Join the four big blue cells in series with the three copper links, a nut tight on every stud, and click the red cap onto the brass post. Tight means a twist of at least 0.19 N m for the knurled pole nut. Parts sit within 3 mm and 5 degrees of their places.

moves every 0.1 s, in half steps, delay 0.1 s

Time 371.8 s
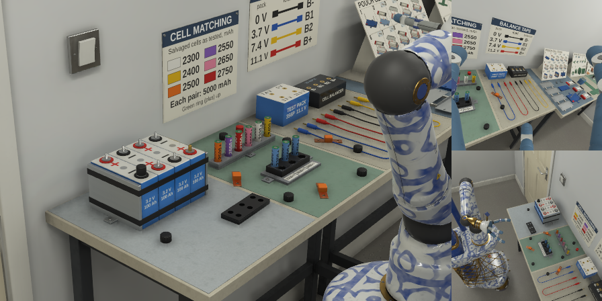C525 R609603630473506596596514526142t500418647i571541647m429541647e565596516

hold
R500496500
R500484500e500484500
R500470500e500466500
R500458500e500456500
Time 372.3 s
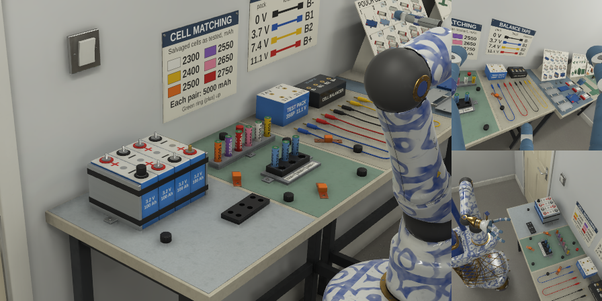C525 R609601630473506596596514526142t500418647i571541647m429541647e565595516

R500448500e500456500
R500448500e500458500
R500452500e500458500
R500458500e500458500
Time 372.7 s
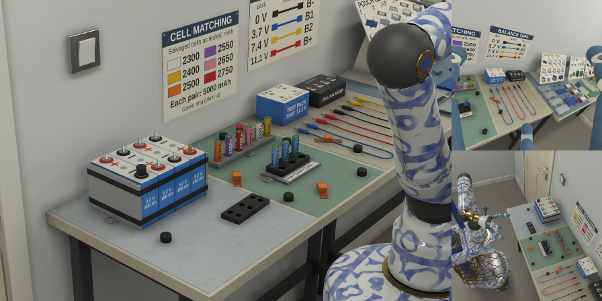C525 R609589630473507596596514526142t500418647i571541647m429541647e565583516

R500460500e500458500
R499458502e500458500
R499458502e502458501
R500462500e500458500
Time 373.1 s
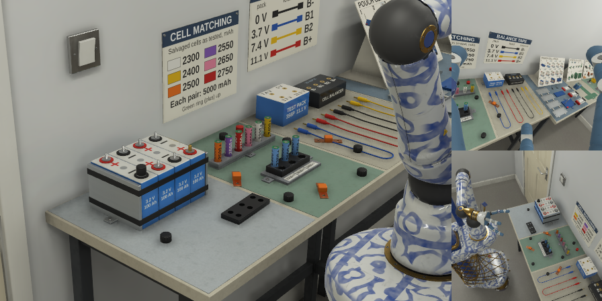C525 R609581630473506596596514526142t500418647i571541647m429541647e565576516

R502472501e502458501
R502486501e502476501
R500498500
hold
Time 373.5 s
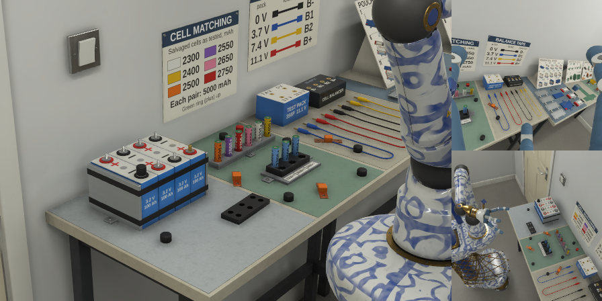C525 R609576630473506596596514526142t500418647i571541647m429541647e565568516

hold
hold
R493514519493492500500t500502500i498499500m502499500
R482534536484486499500t500508500i493496500m507496500
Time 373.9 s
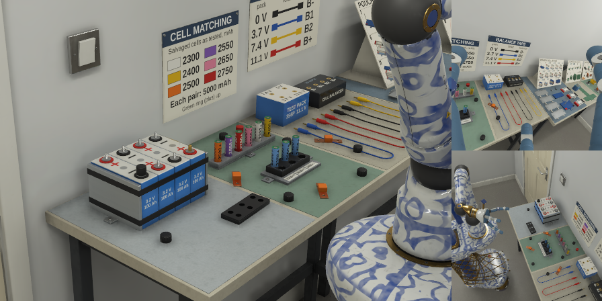C525 R609576631473507596595514526142t500418647i571541647m429541647e565569516

R474554548475480498500t500512500i490494500m510494500
R464568548469476499500t500511500i491495500m509495500
R458578547465476499500t500508500i491495500m509495500
R456584543462476497500t500506500i491495500m509495500e544476557
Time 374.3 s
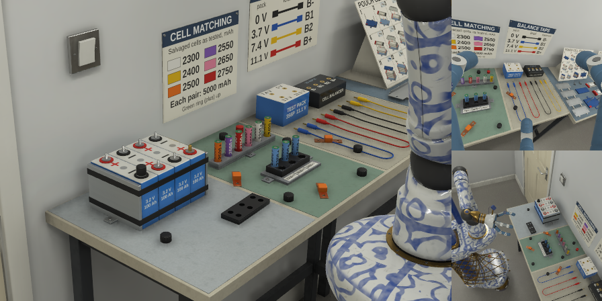C525 R600592642456528585590521539119t500432647i559534647m442534647e578561526

R454586535460478496500t500505500i491495500m509495500e542480557
R453588529461480494500t500505500i491495500m509495500e544482554
R453590522461480494500t500507500i491495500m509495500e544486554
R453592518459484493500t500508500i491494500m509495500
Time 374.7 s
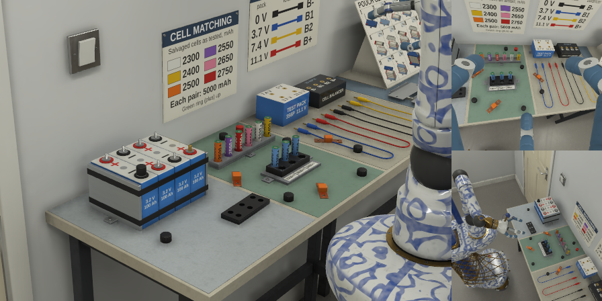C525 R591610647446550568584529545100t500438647i549528647m451528647e585558535

R454592513457486489500t500508500i490494500m510494500
R454592509458488487500t500508500i490494500m510494500
R456594505458492485500t500508500i490494500m510494500
R458594502457496482500t500508500i489494500m511494500
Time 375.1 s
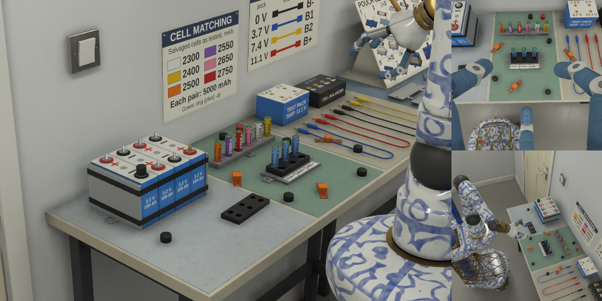C525 R580634649446575539583538542072t500450647i536520647m464521647e596557551

R460596500458500480500t500510500i489494500m511494500
R460598500458504476500t500512499i495497499m505497499
R461598499462508471500t500513499i495497499m505497499
R462598500465512466500t500513500
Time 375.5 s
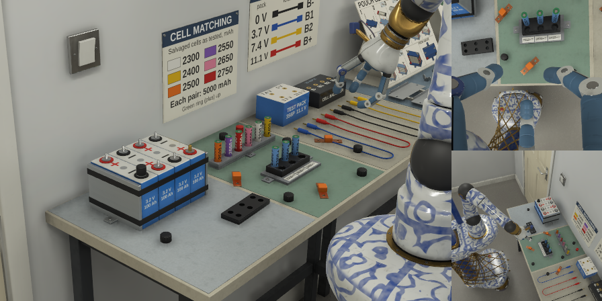C525 R571656649461591514590534529049t500464646i527515646m473516646e603560569

R465594499472516463500t500505499i490494497m510494497
R466588502479518463500t500501500i499499500m501499500
R469576504488520466500t500502500i499500500m501499500e461532565
R473562504493518470500t500512497i490494496m510494496e458528551
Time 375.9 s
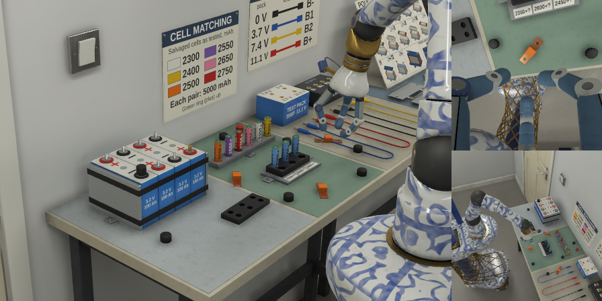C525 R565674648484599501598516515037t500470646i522512645m478512645e599565583

R479546503498516477500t500501500i502501501m498501501
R483532504502512482500t500499501
R492516502
R497504501i503502501m497502501
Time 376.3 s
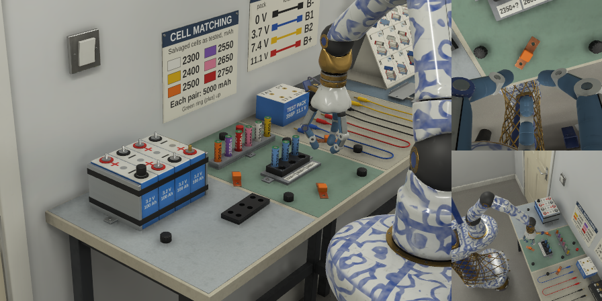C525 R561683649500600500600500505037t500473646i523513646m477513646e590571592

R501500498500502500500
hold
hold
R502518501
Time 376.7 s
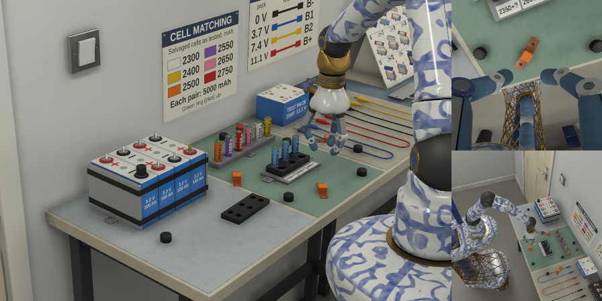C525 R561683649500600500600500504039t500473647i524514647m476514647e590571592

R502536501
R499548502
R497552501500502500500
R500548500
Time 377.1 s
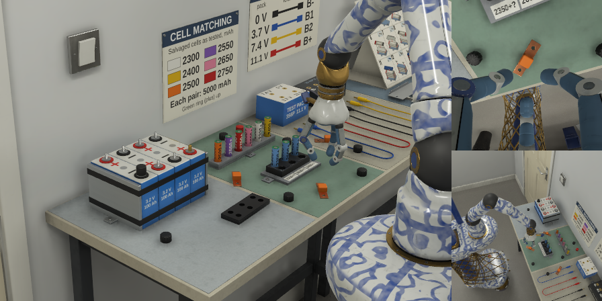C525 R561693649500600500600500503039t500473647i524514647m476514647e588575597

R502542501
R500532500
R497522501
R500512500
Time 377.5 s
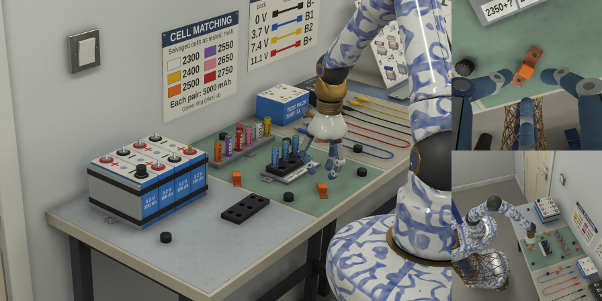C525 R561700650500600500600500503039t500473647i524514647m476514647e587577600

hold
hold
hold
R497518501t500502500i498499500m502499500e501512513
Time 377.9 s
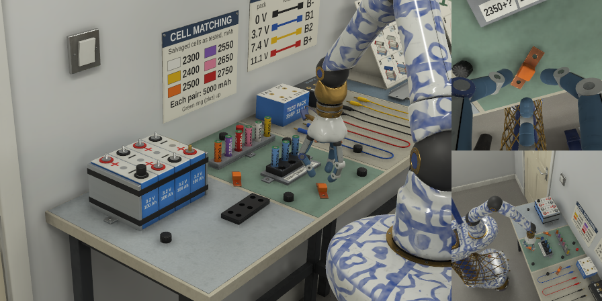C525 R561701650500600500600500503039t500473647i524514647m476514647e587578601

R494538501500498500500t500504499i495497499m505497499
R494542501t500501500i499499500m501499500
R496534500
R498520499
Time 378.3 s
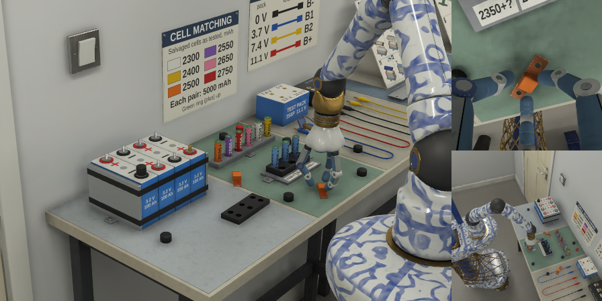C525 R560708650500600500600500504033t500475646i521512646m479512646e586582605

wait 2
Rt500503500i498499500m502499500
Rt500508500i493496500m507496500
Rt500512500i490494500m510494500
Rt500502499i498499499m502499499
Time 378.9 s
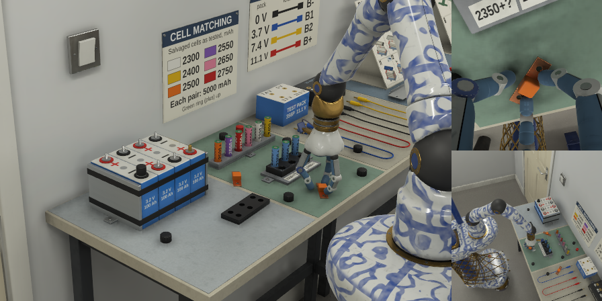C525 R560709650500600500600500504029t500478647i520511646m480511647e585583606

Rt500504497i493496495m508496495
R500502500t500509494i484492490m516492490
Rt500515491i478489486m522488486
Rt500513493i479490488m521490488
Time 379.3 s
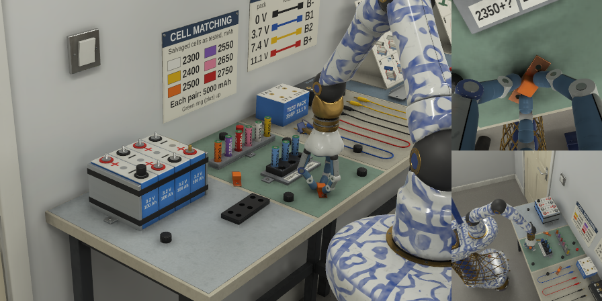C525 R560710650500600500600500504019t500484645i517508645m483508645e585583606

hold
Rt500511494
hold
R500496500
R500476500
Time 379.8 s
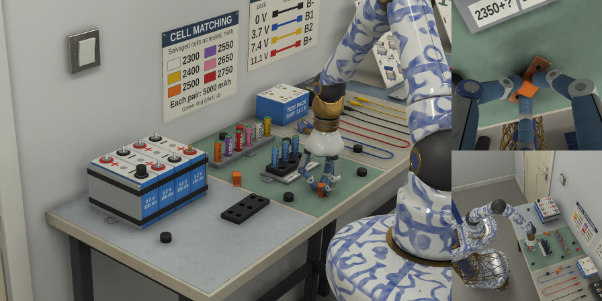C525 R560710650500600500600500504017t500485644i516507645m484507645e585583606

R498452499502498501500
R487428494506486502500
R473414490511472502500
R447412483520454506500e511448434
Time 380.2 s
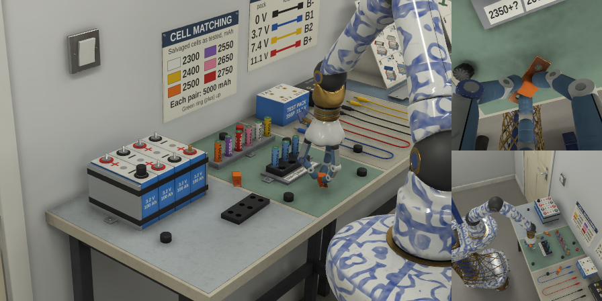C525 R558698649499600503599500511017t500485644i516507645m484507645e587575597

R427418477529438507500e509450430
R414434471537428509500
R408448470540424509500i479492488m521491488
R408460470540424504500
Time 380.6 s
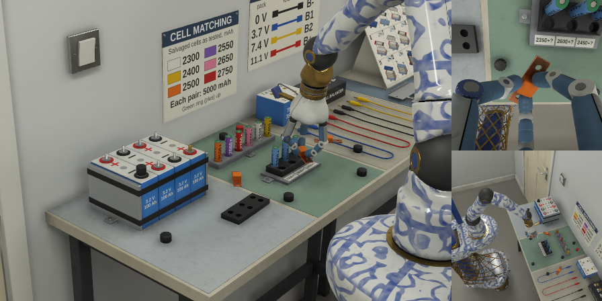C525 R544683645490597521587499549017t500485644i516507645m484507645e588567585

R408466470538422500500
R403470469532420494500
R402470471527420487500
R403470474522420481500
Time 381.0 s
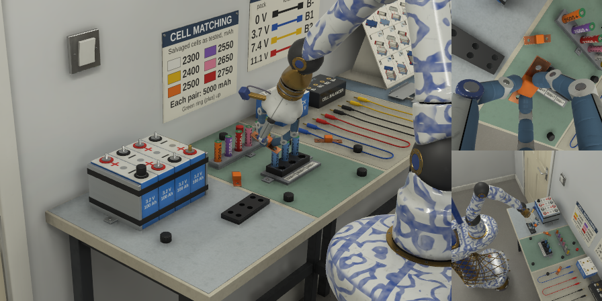C525 R521674638471589536538476589017t500485644i516507645m484507645e583564577

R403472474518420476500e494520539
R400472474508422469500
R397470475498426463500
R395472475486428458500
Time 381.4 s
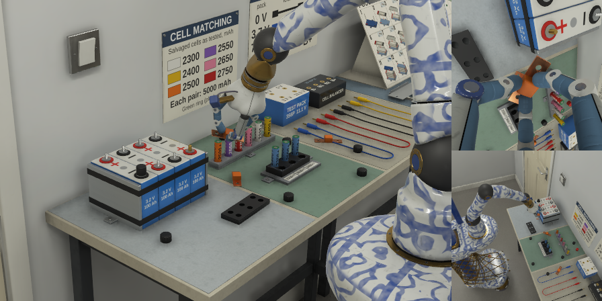C525 R499668632471592527476466591017t500485644i516507645m484507645e579571589

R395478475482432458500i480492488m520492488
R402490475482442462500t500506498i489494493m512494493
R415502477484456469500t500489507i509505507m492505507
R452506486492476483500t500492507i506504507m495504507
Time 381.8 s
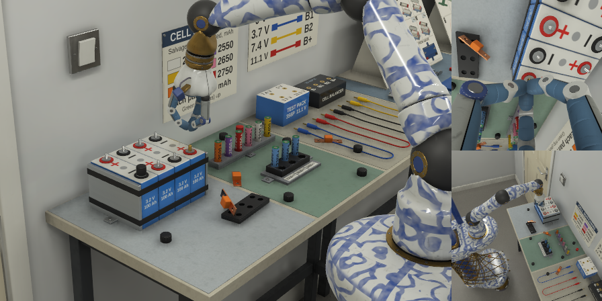C525 R480664627490599507433488574000t500493640i506503640m494503640e562586599

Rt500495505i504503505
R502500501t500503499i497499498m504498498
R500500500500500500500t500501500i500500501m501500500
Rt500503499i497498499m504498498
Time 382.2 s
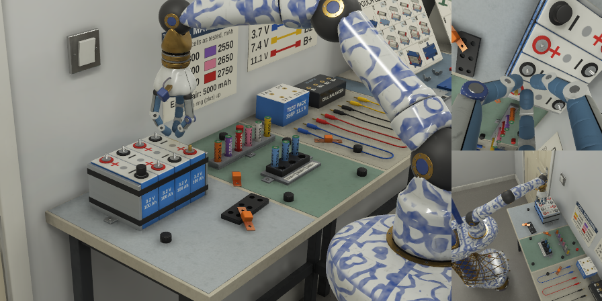C525 R474665625497600502425496566007t500488645i510506645m491505645e553594600

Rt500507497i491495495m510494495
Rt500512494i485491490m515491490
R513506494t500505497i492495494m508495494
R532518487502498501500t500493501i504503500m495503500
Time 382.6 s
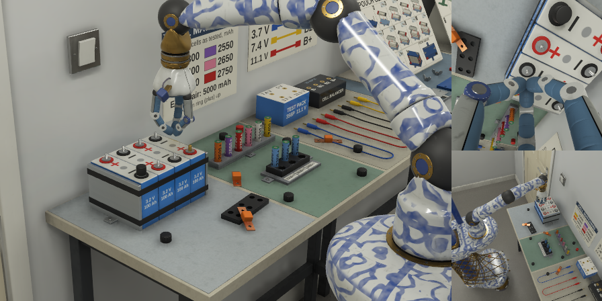C525 R474665625497600502425497566000t500492644i507503643m495503644e553594600

R551526483510488514500t500483503i515509503m484510503
R564530477522476528500t500482503i517511504m482511504
R576536470532462535500i513508503
R586544465542448531500
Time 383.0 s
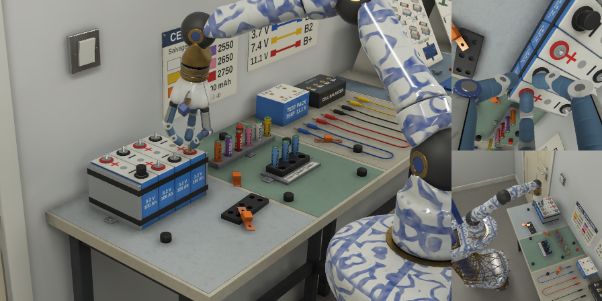C525 R483670622486599510421483558026t500477646i518510645m483510646e567582598

R591554461540436516500e564438434
R595558456525430490500e544474476
R588560463513430473500e532502516
R575560472506438468500
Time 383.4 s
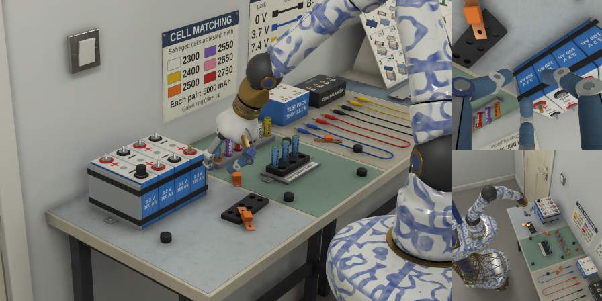C525 R505682613468592523406466505039t500472647i524513647m476514647e583569588

R560558477503450473500
R545554481501464484500
R530548491503474492500
R515538495502484497500
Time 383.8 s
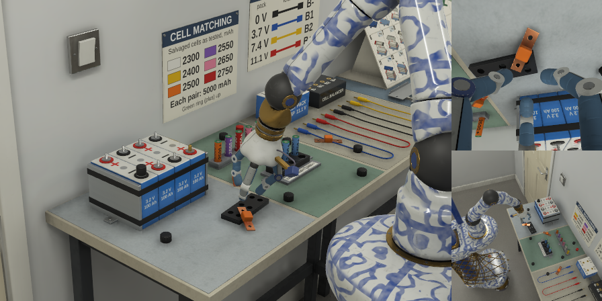C525 R517695609476596516406481471039t500472647i524514647m476514647e583573593

R504526498501492498500
R500512500501496498500
hold
R500500500
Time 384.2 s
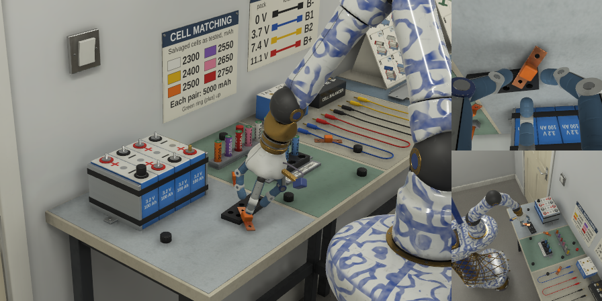C525 R518699608476596516408483465039t500472647i524514647m476514647e581574594

hold
R499506502t500502499i498499499m503499499
R496524502498500499500t500506498i494497498m507496497
R493536503497500498500t500501500i499499500m502499500
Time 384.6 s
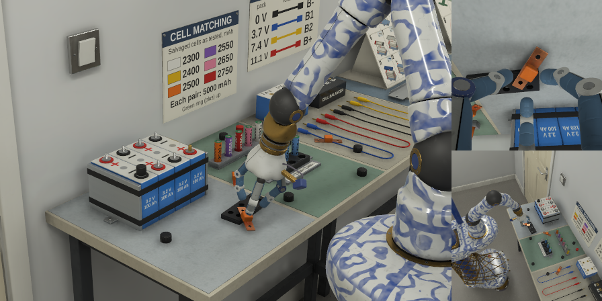C525 R518701609477596515408483465034t500475646i522512646m479512646e580575596

R492536505t500504499i495497498m505497498e479528525
R494528506t500499501i502501501m498501501
hold
R500502500t500498501
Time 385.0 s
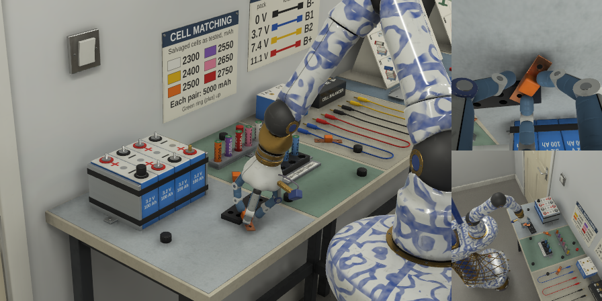C525 R516707609477596514408484465030t500476646i520512646m481511646e577580599

Rm498501501
Rt500504500i497498500m503498500
Rt500510500i492495500m508495500
Rt500512500i490494500m510494500
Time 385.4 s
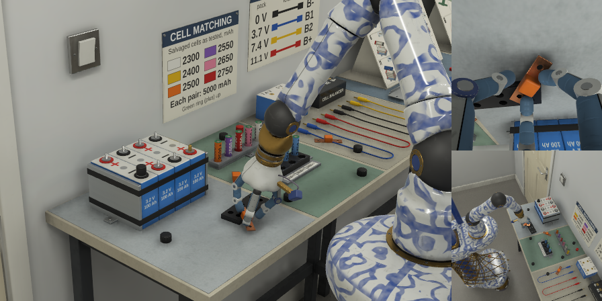C525 R516707609477596515408484465026t500479647i519511647m482511646e576580599

Rt500502499i497499499m502499499
Rt500503497i492496495m508496495
Rt500510493i483491489m517491489
Rt500515491i477488485m522488485
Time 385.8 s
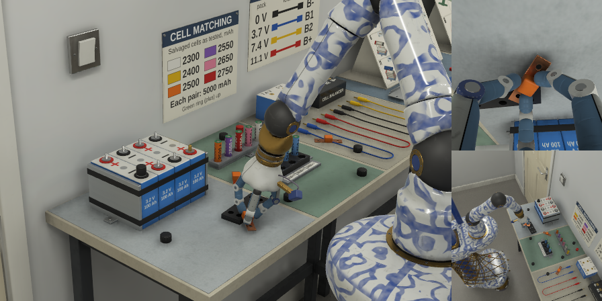C525 R516707609477596515408484465019t500485645i517508646m484508645e576580599

Ri478490487m522490487
Rt500513493
hold
hold
R500478500498506499500
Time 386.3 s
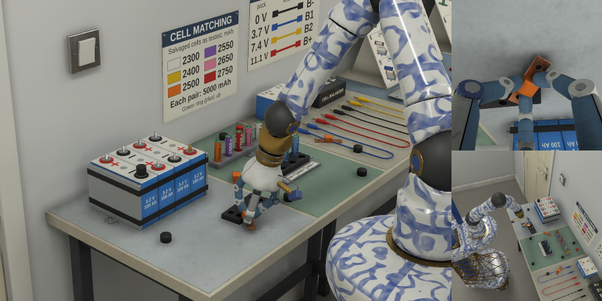C525 R516707609477596515408484465017t500486644i516508645m484507645e576580599

R496454502497514501500
R485434505497524505500
R469422508496534510500
R447420516497544519500
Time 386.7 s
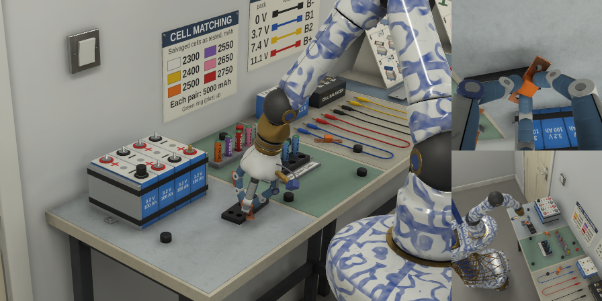C525 R514697610477596516404481479017t500486644i516508645m484507645e581574594

R430426520497552527500
R416434524493556529500e482490479
R408440529487556525500
R405448534475556503500
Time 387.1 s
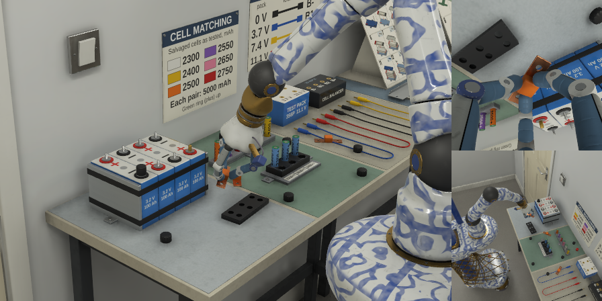C525 R498681615468592523408464517017t500486644i516508645m484507645e578571589

R405454534464552479500
R411464528462542466500
R420472525468532465500
R435486520478520474500
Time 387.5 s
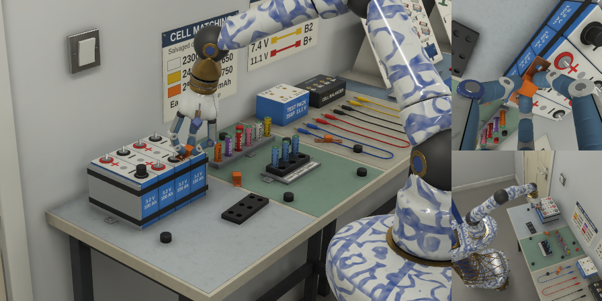C525 R481673621486599510417483553017t500486644i516508645m484507645e565584599

R449502517491512485500
R471514512
R487520506
R498512503502500501500t500512494i478491487m522492487
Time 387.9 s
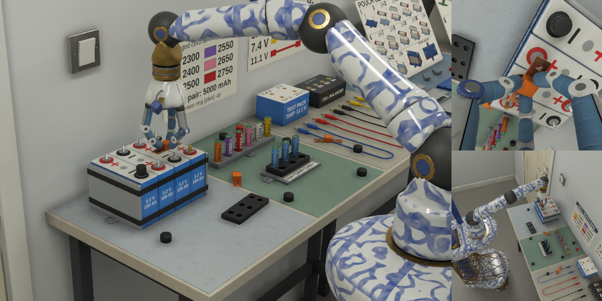C525 R469673624500600500422500562017t500486644i516508645m484507645e546600600

hold
hold
hold
R502500501
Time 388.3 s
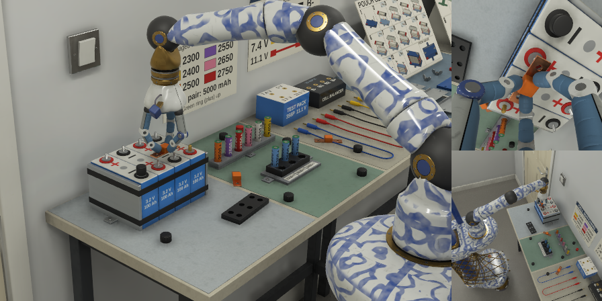C525 R469674624500600500422500562017t500486644i516508645m484508645e546600600

R502504501
R502506501
R503508499
R503508499
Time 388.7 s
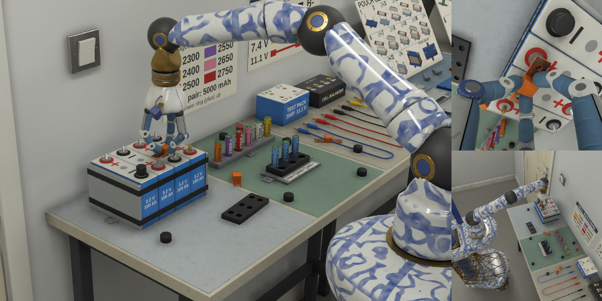C525 R470675624500600500422500562017t500486644i516508645m484508645e547601600

R502506501i477492487
R500508500500502500500e500508507
R500508500
R502508501
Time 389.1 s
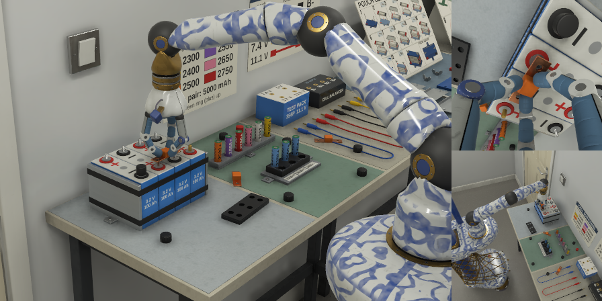C525 R470677624500600500422500563017t500486644i516508645m484508645e547602601

R500508500
R500508500
R500508500
R500508500
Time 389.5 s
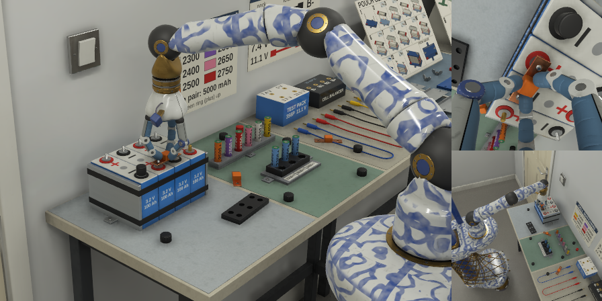C525 R470679624500600500422500563017t500486644i516508645m484508645e547602601

R500510500
R500508500
R500504500
hold
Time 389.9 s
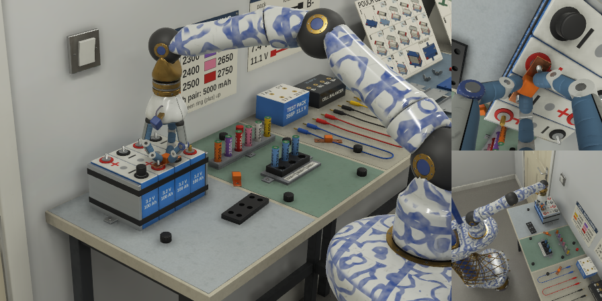C525 R470680624499600500422499563017t500486644i516508645m484508645e547602601

hold
R500500500
hold
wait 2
Rt500507497i485495493m514495493
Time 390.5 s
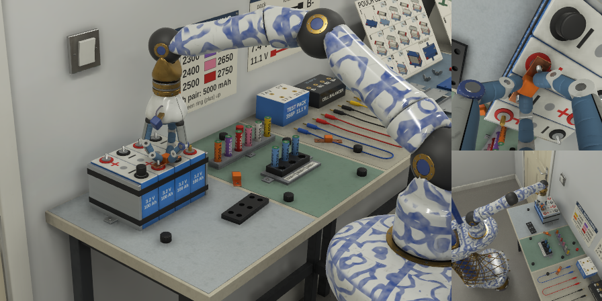C525 R470680624500600500422500563017t500486644i516508645m484508645e547602601

Rt500501499i497499499m503499499
Rt500499500i501500500m499500500
Rt500499500i501501500m499501500
Rt500498500i501501500m499501500
Rt500498500i502502500m498501500
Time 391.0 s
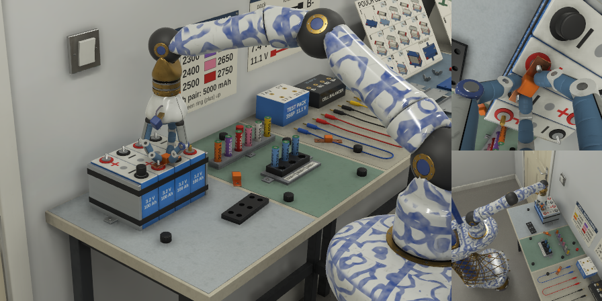C525 R470680624500600500422500563022t500483645i518509645m482509645e547602601

Rm498501500
hold
R500494500m499501500
R500478500m499501500
R500464500505500508500i499500500
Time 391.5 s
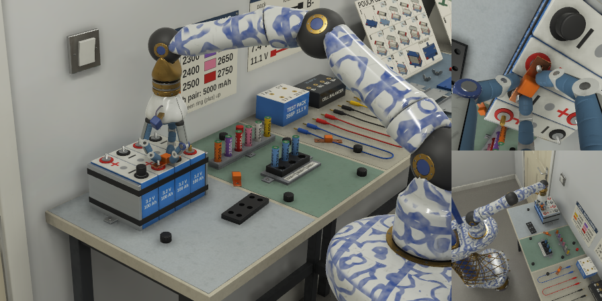C525 R470679624500600500422500563025t500482645i520510645m481510645e547602601

R503458499517500525500t500497501i500501501m499501501
R506460499529500544500t500495501i501501501m499502501
R507464497536500559500t500495501i501501501
R506466494537498561500i501501501m499501501
